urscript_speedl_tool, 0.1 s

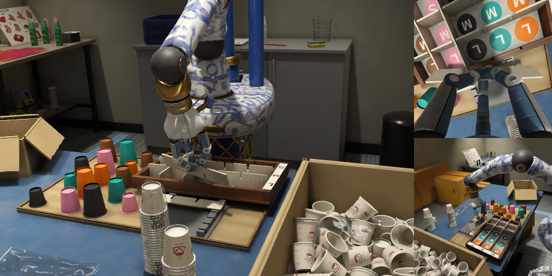R -49 431 1015, 15 96 22, 32 16 -93, 1, tips 0 -6 146, 7 4 146, -9 6 147. Base. Camera 546, -1 34 94, 100 4 0

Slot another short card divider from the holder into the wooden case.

speedl(in_tool([0.042, -0.037, 0.006, -0.21, -0.05, 0.65]), a=5)
rq_move(255)
set_thumb([0.000, 0.000, 0.000])
set_index([0.000, 0.000, 0.000])
set_middle([0.000, 0.000, 0.000])
set_base([0.000, 0.000, 0.00])
